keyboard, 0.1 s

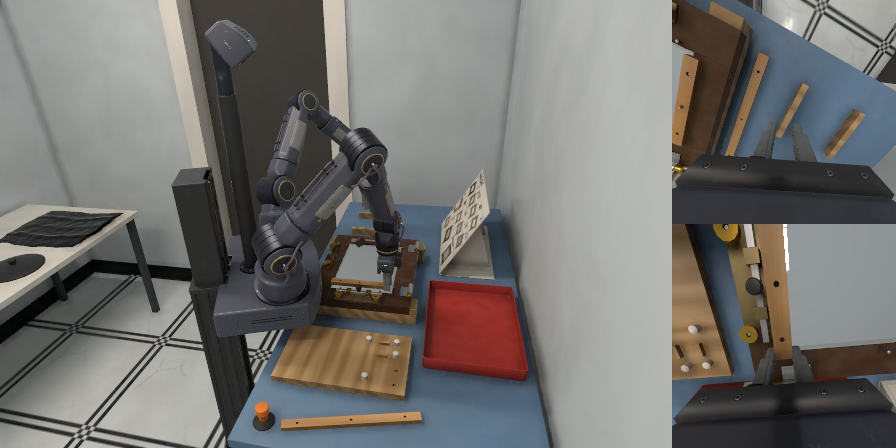R 121 801 1154, 1 100 0, 24 0 97, 23. L 82 755 1672, 1 100 0, -12 0 99, 24. Base. Camera 907, -2 45 89, 100 5 0

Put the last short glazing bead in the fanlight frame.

R> f2 x12
